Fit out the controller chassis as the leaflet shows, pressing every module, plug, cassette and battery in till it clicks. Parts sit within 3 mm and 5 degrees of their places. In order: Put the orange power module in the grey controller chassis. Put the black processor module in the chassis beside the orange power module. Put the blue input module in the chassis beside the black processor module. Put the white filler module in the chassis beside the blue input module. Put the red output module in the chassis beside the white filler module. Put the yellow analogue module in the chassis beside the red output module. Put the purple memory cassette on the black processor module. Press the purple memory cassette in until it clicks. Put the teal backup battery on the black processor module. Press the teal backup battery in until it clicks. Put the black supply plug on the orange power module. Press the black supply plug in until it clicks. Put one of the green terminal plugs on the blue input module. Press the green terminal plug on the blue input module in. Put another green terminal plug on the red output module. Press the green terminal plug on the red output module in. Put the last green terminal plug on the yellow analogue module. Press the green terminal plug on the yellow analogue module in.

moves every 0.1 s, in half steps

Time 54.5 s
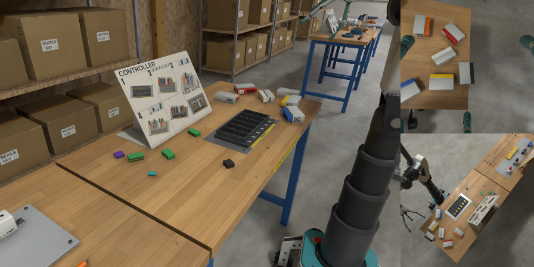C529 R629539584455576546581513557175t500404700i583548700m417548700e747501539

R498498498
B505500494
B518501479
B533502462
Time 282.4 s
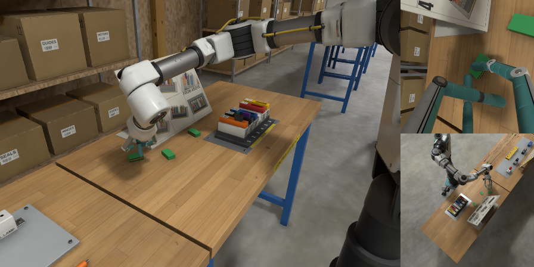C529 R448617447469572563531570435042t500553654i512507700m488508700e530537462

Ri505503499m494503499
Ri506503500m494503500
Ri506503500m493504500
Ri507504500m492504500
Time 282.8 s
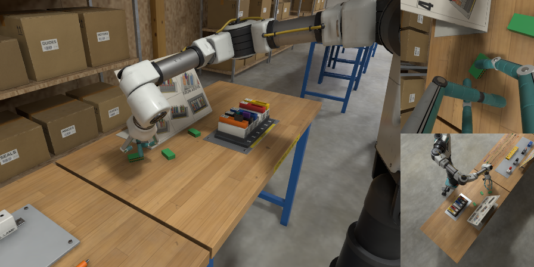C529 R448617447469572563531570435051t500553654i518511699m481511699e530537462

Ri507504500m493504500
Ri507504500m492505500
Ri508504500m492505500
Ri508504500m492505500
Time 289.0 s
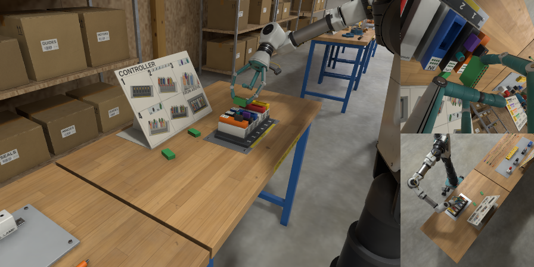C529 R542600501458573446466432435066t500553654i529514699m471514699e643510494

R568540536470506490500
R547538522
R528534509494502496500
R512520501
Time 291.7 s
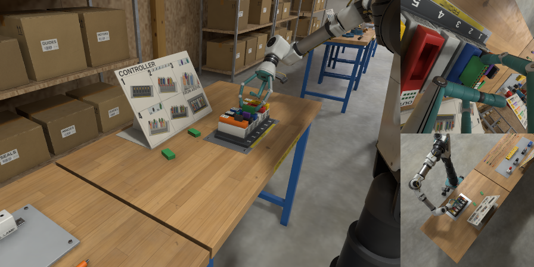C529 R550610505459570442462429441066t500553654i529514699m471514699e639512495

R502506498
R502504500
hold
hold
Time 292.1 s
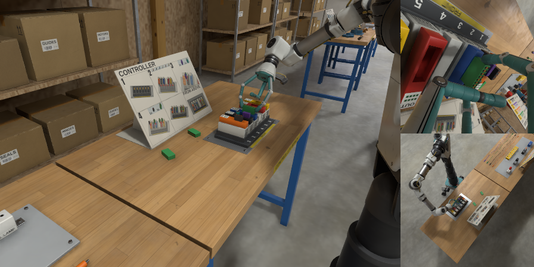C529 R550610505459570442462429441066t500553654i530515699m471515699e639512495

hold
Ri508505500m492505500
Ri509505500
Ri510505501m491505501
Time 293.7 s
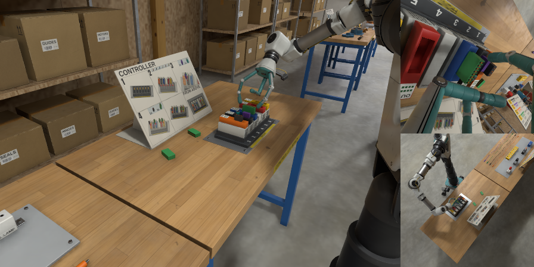C529 R550605505461573444460432439080t500553654i537522699m463521699e642510494

R493456484541498472500
R491464484548500466500
R491472484552500465500e496484500
R489478483552500465500e482494507
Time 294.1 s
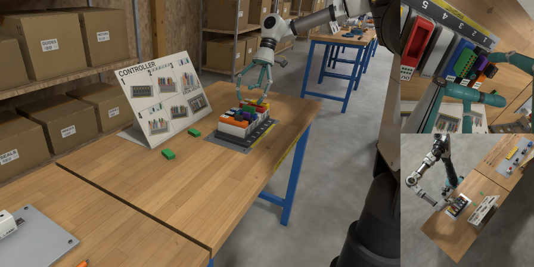C529 R550600503476591466450458424080t500553654i537522699m463521699e645505492

R491484486550500467500
R491490486546502468500
R493498488537502472500
R495504490529502479500
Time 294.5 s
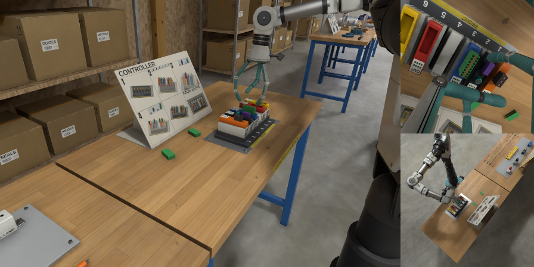C529 R549599503494600492445490417080t500553654i537522699m463521699e639505495

R496506494519500487500
hold
hold
hold
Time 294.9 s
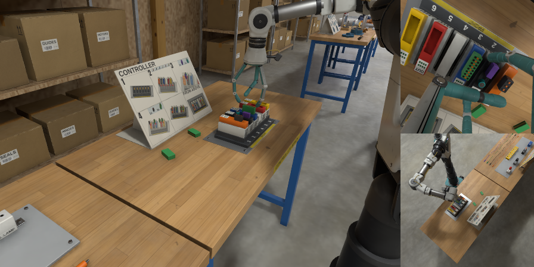C529 R549600503500600501445500417080t500553654i537522699m463521699e636507496

hold
Ri494496501m506497501
Ri494497501
Ri494497501m506497501
Ri494496501m507496501
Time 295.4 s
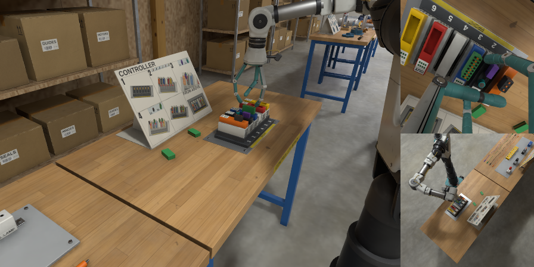C529 R549600503500600500445500417071t500553654i532519700m469518700e636507496

Ri493496500m507496500
Ri493496500m507496500
Ri492496500m508496500
Ri493496500m507496500
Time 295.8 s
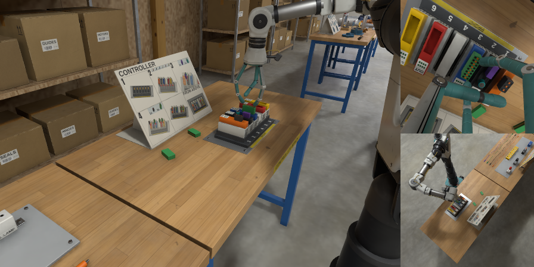C529 R549600503500600500445500417058t500553654i523514700m477513700e636507496

Ri493496499m507496499
Ri493495499m507496499
hold
hold
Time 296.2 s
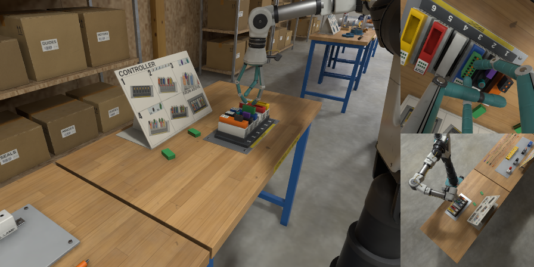C529 R549600503500600500445500417045t500553654i515508699m486508699e636507496

hold
R502500496
R502504496
R502508496
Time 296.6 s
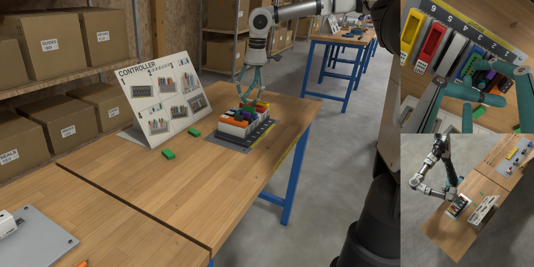C529 R549601503500600500445500417043t500553654i514507699m487508699e636507496

R502510498
R500512498
R500512498
R500512496
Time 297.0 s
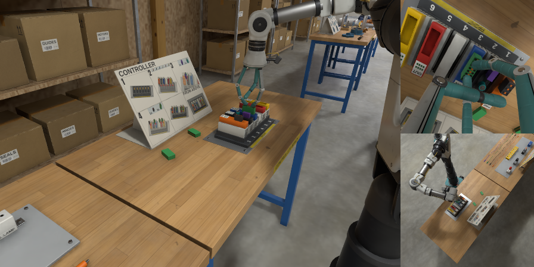C529 R549603503499600500445500417043t500553654i514507699m487507699e635507496

R502516498i499501500
R502518498i499502501m499501501
R502520498i499504502m498502502
R502524498i498504502m499503502
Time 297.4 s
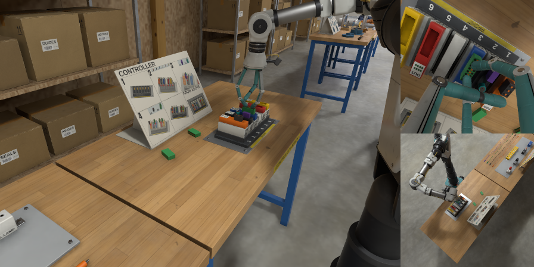C529 R549605503499600500445500417042t500553654i512507699m486507699e635507496

R500524498i498504502
R502520498i499504502m500503502
R502518498
R502508500
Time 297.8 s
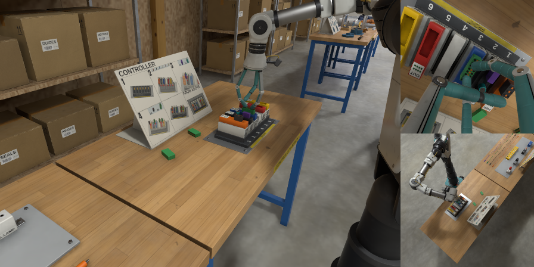C529 R549605503499600500445500417042t500553654i512507699m486507699e635507496

R500494498
R500478498
R500466496i503499499
R500466496
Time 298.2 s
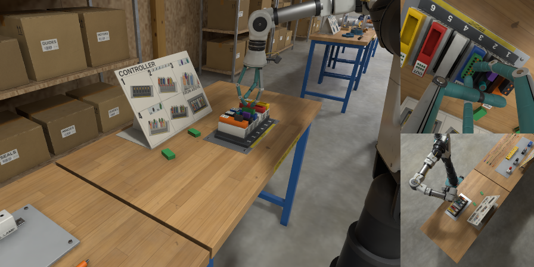C529 R549602503499600500445500417044t500553654i513509700m486510701e636507496

Ri502497499
hold
Ri499500500
hold
R498494496
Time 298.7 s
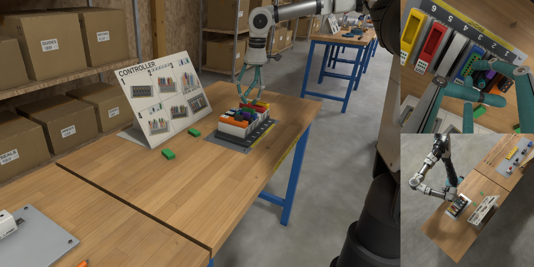C529 R549600503500600500445500417044t500553654i513507699m486510701e636506496

R487484489
R473476481500498502500
R454478470498486504500
R442486461496470508500
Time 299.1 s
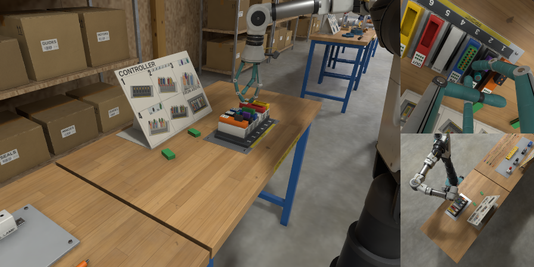C529 R545598501499600500446499416044t500553654i513507699m486510701e633508497

R436494459493452514500
R438500459493440518500
R442504463493434522500
R446506465495430522500
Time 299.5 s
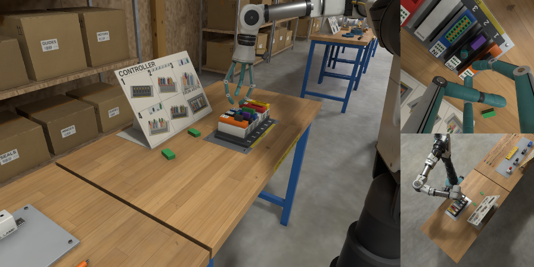C529 R533598494491599494476492403044t500553654i513507699m486510701e628511499

R450508467497430524500
R452508467499430526500
R454508468501432528500
R455508470502432530500
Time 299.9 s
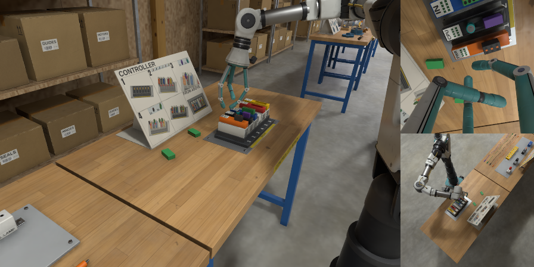C529 R524599488480597486519490402044t500553654i513507699m486510701e626512499

R455510470504432532500
R455510472506432532500
R455512472508434532500
R455512472510434535500
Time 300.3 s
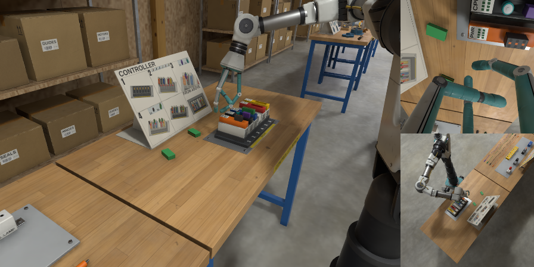C529 R515601483470593479557500418044t500553654i513507699m486510701e624514500

R457512470510436537500
R457512470512436537500
R457512470514438539500
R455514472518438541500
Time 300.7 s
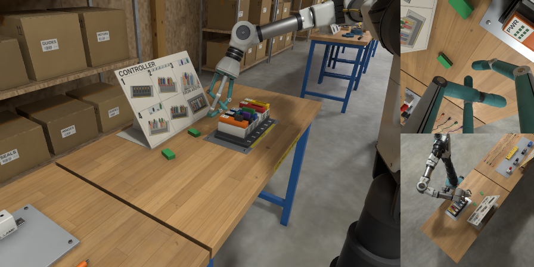C529 R507603478460587472582520446044t500553654i513507699m486510701e622516500

R457514472520440541500
R457516470520440543500
R455516470522442543500
R454518470524444543500
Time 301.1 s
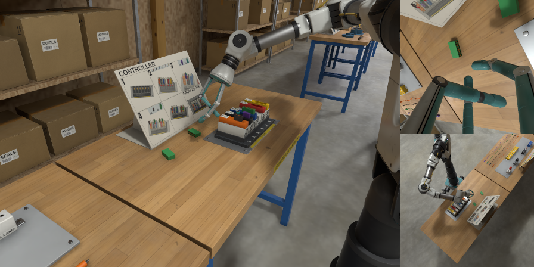C529 R498606473451580465587545481044t500553654i513507699m486510701e619519500

R452518469526446545500
R452522467526448545500e472524503
R450524465526450547500e470526500
R448524465528456545500e468536498
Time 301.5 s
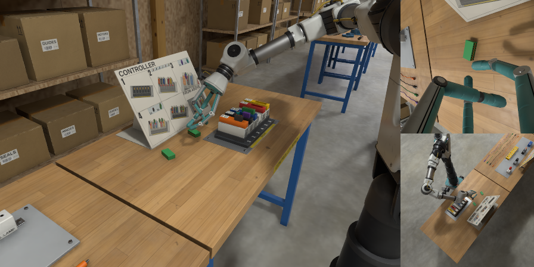C529 R489610468443571459573567515044t500553654i513507699m486510701e613524501

R450528465524464539500e466544496
R452530465519472529500
R461528472511484519500
R471524476
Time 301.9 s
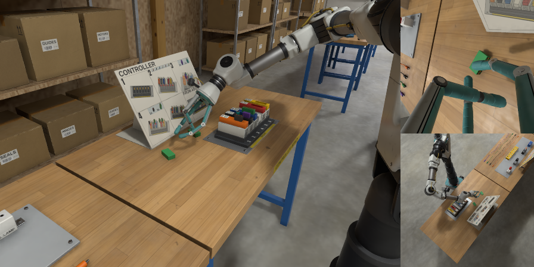C529 R480615462438565456554576536044t500553654i513507699m486510701e607531500

R485514485
hold
hold
hold
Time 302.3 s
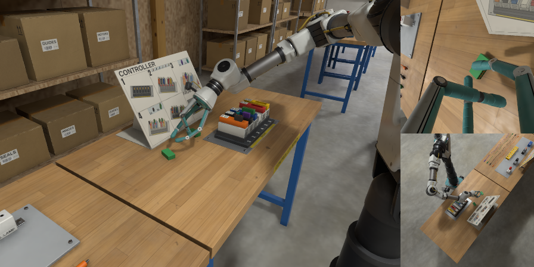C529 R478617461437564456553577536044t500553654i513507699m486510701e605533500

hold
Ri506504500m495501498
hold
Ri507504500
Ri507504500m493503500
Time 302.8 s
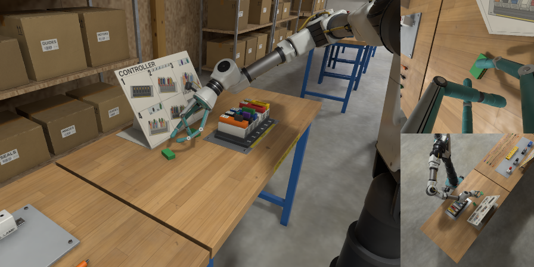C529 R478617461437564456553577536052t500553654i520512699m482511699e605533500

Ri508504500m492504500
Ri508504500m492504500
Ri508505500m492504500
Ri508505500m492505500
